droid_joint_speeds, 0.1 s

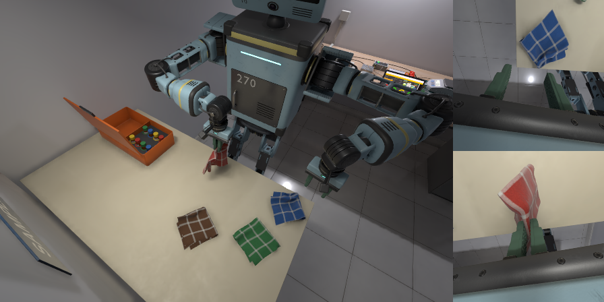R joints 86 18 -91 110 79 -90 87, 345 -23 180, 0 -1 -100, 8 -100 1, 8. L joints 121 76 -122 120 -88 83 32, 336 389 221, -7 2 -100, -18 -98 -1, 54. Torso joints 518. Base. Camera 850 306 831, -58 -33 -74, -54 84 6

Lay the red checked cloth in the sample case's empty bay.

[0.04, 0.24, 0.09, 0.11, 0.08, -0.06, 0.12, 0.96, 0.00, 0.00, 0.00, 0.00, 0.00, 0.00, 0.00, 0.51, 0.000, 0.000, 0.000, 0.00]
